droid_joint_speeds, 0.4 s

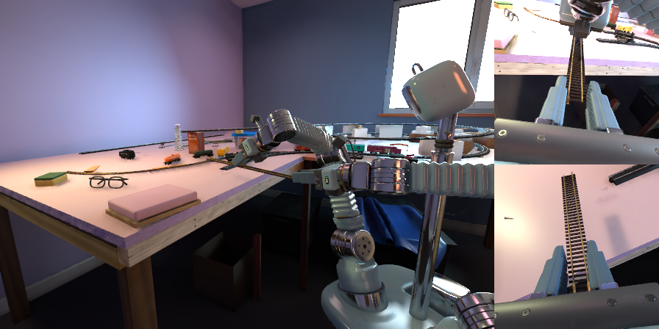R joints 0 -1 25 84 -75 101 -101, 429 -382 991, 26 -78 -57, -95 -32 0, 28. L joints -33 -4 14 111 58 24 107, 348 -139 985, 30 -94 -18, -95 -31 0, 28. Torso joints 237. Camera 756 407 1162, -40 -89 -21, -91 41 -1

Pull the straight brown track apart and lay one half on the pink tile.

[0.00, 0.00, 0.00, 0.00, 0.00, 0.00, 0.00, 1.00, 0.00, 0.01, 0.00, -0.02, -0.02, 0.02, 0.02, 1.00, 0.000]
